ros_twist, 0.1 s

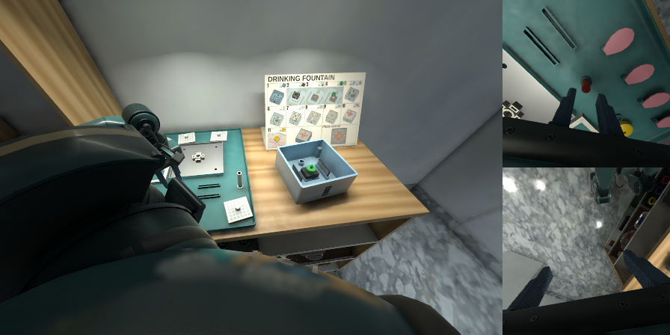R 295 -294 320, 0 0 -100, 0 100 0, 110. L 164 469 79, 0 0 -100, -100 3 0, 32. Base. Head 43 46. Camera 88 56 483, 51 48 -71, 69 -73 0

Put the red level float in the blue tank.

right_twist: {linear: {x: 0.000, y: 0.000, z: 0.000}, angular: {x: 0.00, y: 0.00, z: 0.00}}
right_gripper: {position: 0.110}
left_twist: {linear: {x: 0.002, y: -0.010, z: -0.090}, angular: {x: 0.00, y: 0.00, z: 0.00}}
left_gripper: {position: 0.032}
cmd_vel: {linear: {x: 0.000, y: 0.000}, angular: {z: 0.00}}
head: {pan: 0.00, tilt: 0.00}
